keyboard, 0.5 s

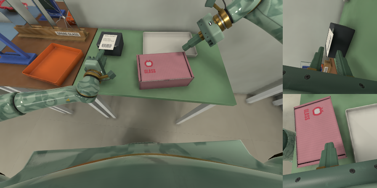R 195 318 381, -64 77 -4, -6 1 100, 0. L -186 371 387, 11 9 99, 0 100 -9, 30. Base. Camera 452, 0 90 43, 100 0 0

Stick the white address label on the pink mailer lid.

L> d3 f2 w2 q1 j1
